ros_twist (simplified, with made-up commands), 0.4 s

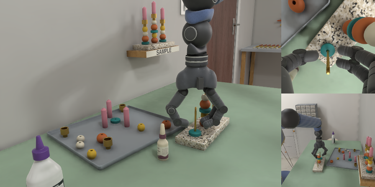R 597 -277 51, -1 0 -100, -90 -43 1, 36, tips 0 -31 159, 15 28 160, -15 28 160. Base. Camera 461 391 343, 40 -87 -27, -91 -41 -4

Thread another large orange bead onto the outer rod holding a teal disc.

twist: {linear: {x: 0.070, y: 0.030, z: 0.161}, angular: {x: 0.01, y: -0.01, z: 0.25}}
gripper: {position: 0.039}
thumb: {thumb_x: 0.000, thumb_y: 0.000, thumb_z: 0.000}
index: {index_x: 0.000, index_y: 0.000, index_z: 0.000}
middle: {middle_x: 0.000, middle_y: 0.000, middle_z: 0.000}
cmd_vel: {linear: {x: 0.000, y: 0.000}, angular: {z: 0.000}}
